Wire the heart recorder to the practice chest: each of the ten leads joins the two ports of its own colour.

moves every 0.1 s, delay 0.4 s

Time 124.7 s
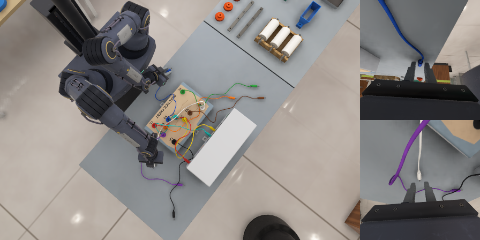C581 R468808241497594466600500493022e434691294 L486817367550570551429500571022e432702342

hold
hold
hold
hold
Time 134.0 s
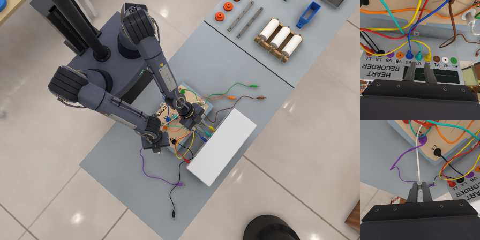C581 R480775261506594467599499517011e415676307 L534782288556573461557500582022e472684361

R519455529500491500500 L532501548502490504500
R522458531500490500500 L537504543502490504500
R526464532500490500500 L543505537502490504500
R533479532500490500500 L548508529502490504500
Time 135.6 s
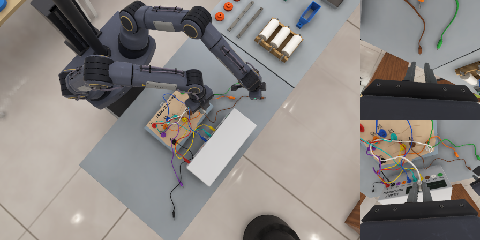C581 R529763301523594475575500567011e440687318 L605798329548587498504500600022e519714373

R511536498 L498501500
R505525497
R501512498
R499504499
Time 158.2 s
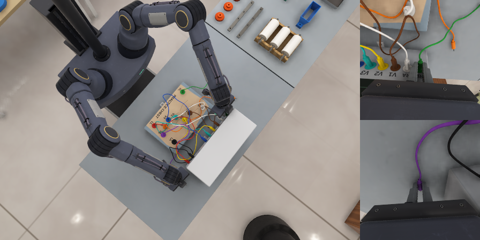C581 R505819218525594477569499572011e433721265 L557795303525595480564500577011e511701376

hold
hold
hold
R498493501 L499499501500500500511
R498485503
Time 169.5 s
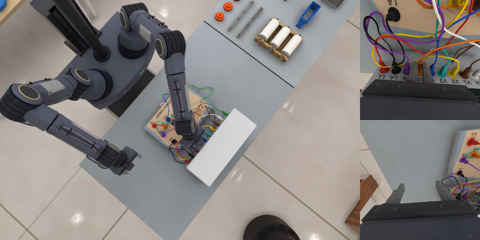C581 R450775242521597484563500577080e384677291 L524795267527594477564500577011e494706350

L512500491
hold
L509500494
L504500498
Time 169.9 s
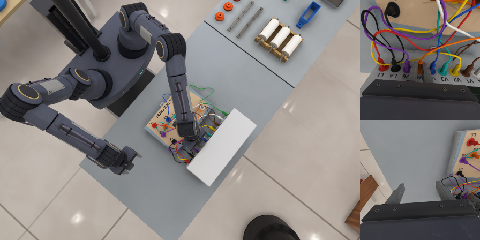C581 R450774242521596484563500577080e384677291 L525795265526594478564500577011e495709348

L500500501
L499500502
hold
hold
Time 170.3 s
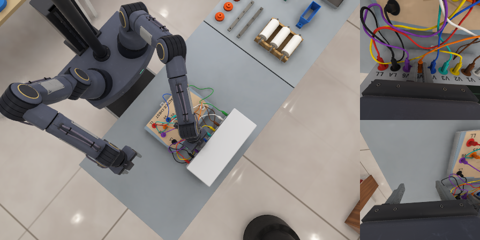C581 R450774243521596484563500577080e384677291 L526795265526594479564500577011e495710348

R499499502 L499499501500500500511
hold
hold
hold
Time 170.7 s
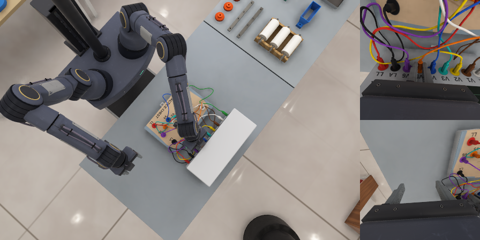C581 R451775242520597484563500577080e384677291 L526795265527594477564500577011e495708348

hold
hold
hold
hold
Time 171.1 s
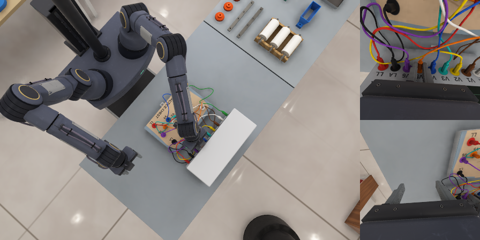C581 R450775242521597484563500577080e384677291 L526795265527594478564500577022e494708348

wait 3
L499494503
L497487505
L494477511
L493470518
L497472529
L503480539501500501500
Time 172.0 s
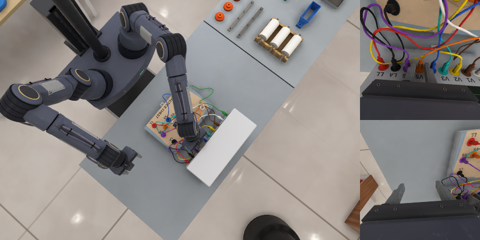C581 R450775242520597484563500577080e384677291 L526795265527594478564500577022e494708349

L510488548e510478537
L513494550501500501500
L514496553501500501500
L514495552501500502500
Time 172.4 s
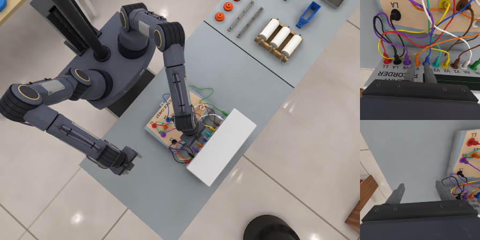C581 R450775242521597484563500577080e384677291 L524783274527594477564500577022e494695360

L514495552502500502500
L514495553
L514495552502499501500
L514495551
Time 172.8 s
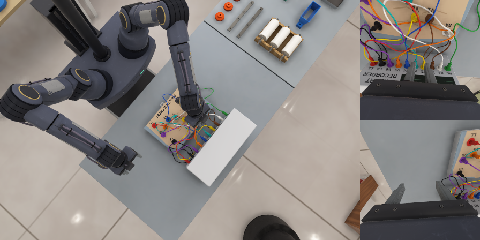C581 R450775242520597484563500578080e384677291 L529780295526594478564500577022e497687377

L514495552501500502500
L514495553501500502540
L513495551502500502540
L514494552502500501540
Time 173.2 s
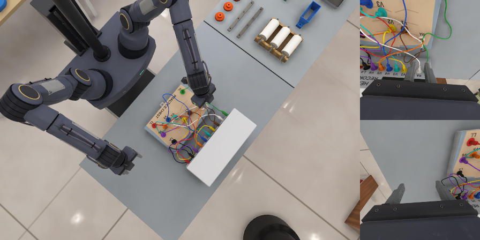C581 R450775242520597484563500577080e384677291 L535779314524595480564500577022e497683389

L514494551502500501540
L513495550501500501538
L511496543501500501500
L509496537
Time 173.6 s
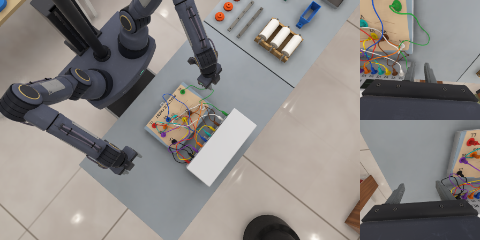C581 R450775242520597484563500577080e384677291 L542777338521596482564500577034e493679408

L506497524
L503498514
L501499506
hold
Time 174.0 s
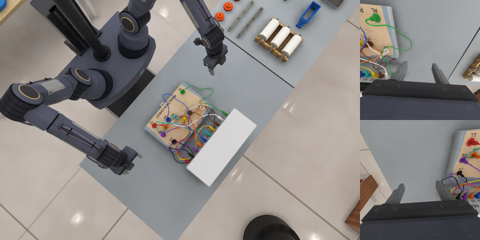C581 R450775242520597484563500577080e384677291 L547775357520596483564500577067e489678417

hold
hold
hold
hold
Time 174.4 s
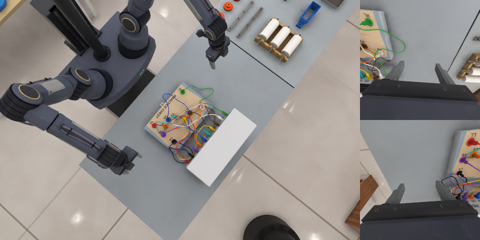C581 R450775242520597484563500577080e384677291 L549774362520597484564500577080e488677419

L499499500
hold
hold
hold
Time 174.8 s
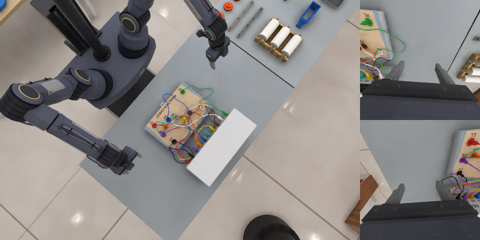C581 R450775242520597484563500577080e384677291 L549774362520597484564500577080e488677418

hold
hold
hold
hold
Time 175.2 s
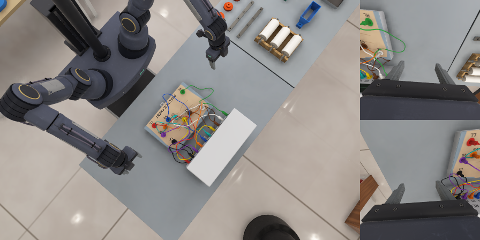C581 R450775242520597484563500577080e384677291 L549774362520597484564500577080e488677418

done
